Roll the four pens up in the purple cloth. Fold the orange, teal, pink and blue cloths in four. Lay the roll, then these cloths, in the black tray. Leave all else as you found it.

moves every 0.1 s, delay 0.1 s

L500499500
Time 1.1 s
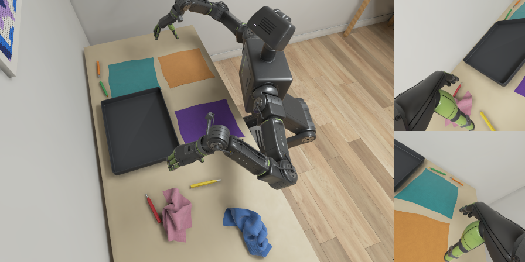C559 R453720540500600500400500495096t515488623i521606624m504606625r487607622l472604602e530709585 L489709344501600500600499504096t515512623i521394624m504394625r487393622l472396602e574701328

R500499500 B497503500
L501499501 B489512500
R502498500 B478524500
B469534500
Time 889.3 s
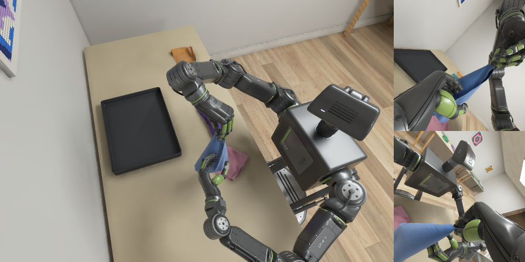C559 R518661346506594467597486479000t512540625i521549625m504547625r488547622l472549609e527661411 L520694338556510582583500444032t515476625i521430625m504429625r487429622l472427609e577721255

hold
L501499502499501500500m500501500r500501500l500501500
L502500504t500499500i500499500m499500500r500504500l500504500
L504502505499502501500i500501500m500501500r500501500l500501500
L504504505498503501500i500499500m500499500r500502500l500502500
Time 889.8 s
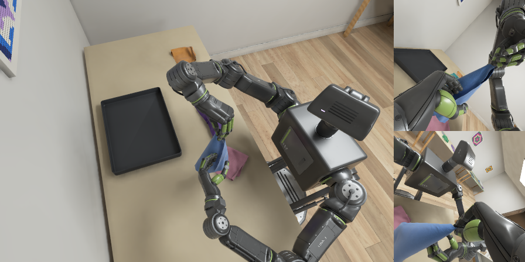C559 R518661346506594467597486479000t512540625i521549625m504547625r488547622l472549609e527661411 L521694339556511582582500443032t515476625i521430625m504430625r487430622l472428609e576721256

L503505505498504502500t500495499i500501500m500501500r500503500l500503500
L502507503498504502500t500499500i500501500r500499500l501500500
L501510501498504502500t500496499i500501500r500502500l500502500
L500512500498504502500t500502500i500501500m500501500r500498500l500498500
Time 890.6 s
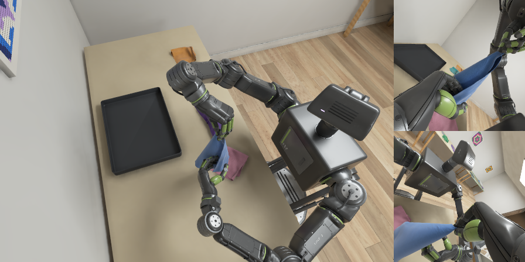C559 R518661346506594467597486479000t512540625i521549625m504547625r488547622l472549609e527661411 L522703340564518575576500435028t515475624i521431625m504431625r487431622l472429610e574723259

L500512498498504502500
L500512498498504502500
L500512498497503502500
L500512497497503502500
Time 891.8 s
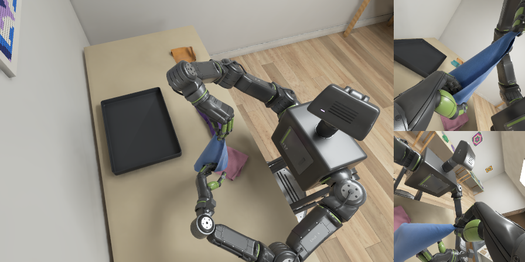C559 R518661346506594467597486479000t512540625i521549625m504547625r488547622l472549609e527661411 L521714337570526567569500428029t515475624i521431625m504431625r487431622l472429609e571725262

hold
hold
hold
hold
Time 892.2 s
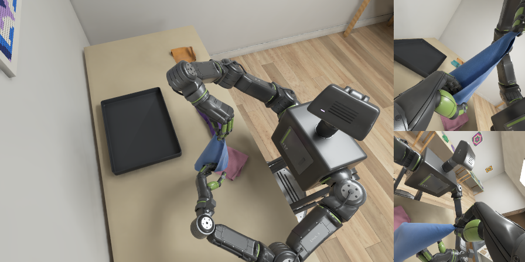C559 R518661346506594467597486479000t512540625i521549625m504547625r488547622l472549609e527661411 L521714337570526567569500428029t515475624i521431625m504431625r487431622l472429609e571725262

hold
hold
hold
L501501500
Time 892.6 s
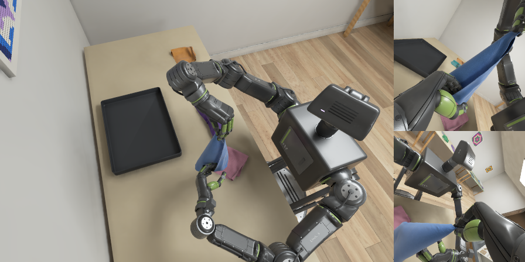C559 R518661346506594467597486479000t512540625i521549625m504547625r488547622l472549609e527661411 L521714337570526567569500428029t515475624i521431625m504431625r487431622l472429609e571725262

L501502500
L500504500500501500500
L500505499
L500506500500502500500e500499501
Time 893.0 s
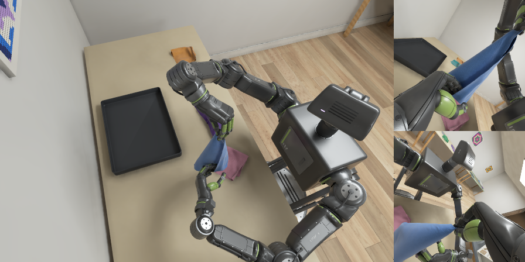C559 R518661346506594467597486479000t512540625i521549625m504547625r488547622l472549609e527661411 L521715337570526566568500427029t515475624i521431625m504431625r487431622l472429609e571726263

L501505500
L501503500
L501503500500501500500
hold
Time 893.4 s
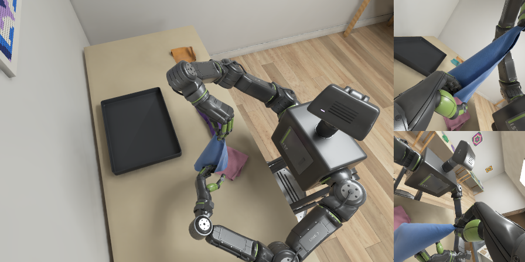C559 R518661346506594467597486479000t512540625i521549625m504547625r488547622l472549609e527661411 L521718336572526565567500426029t515475624i521431625m504431625r487431622l472429609e571726263

hold
hold
L500499501t500497500i500503500m500503500r500503500l500503500
Li500501500m500501500r500505500l500505500
L500499502t500497500i500503500m500504500
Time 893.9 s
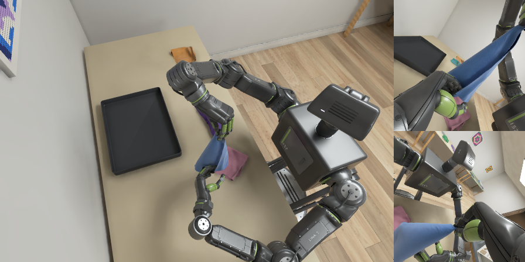C559 R518661346506594467597486479000t512540625i521549625m504547625r488547622l472549609e527661411 L520718337572526564567500426025t515473624i521433625m504433625r487433622l472431610e571726264

L500499502t500497500i500503500m500505500r500505500l500505500
L499499502t500497500
Lt500497500i500504500m500505500r500505500l500504500
L500499502t500497500i500504500m500504500r500503500
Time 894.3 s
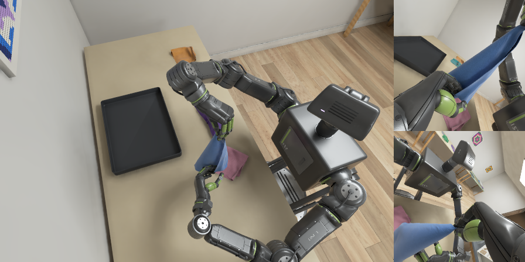C559 R518661346506594467597486479000t512540625i521549625m504547625r488547622l472549609e527661411 L520718337572526564567500426018t515470624i521436625m504438625r487438622l472436610e570726264

L500499502t500497500m500505500r500504500l500504500
L500499502t500497500i500504500r500503500
L500499501t499497500i500504500m500505500r500505500l500506500
L499499502t499496500i500504500m500505500r500505500l500506500
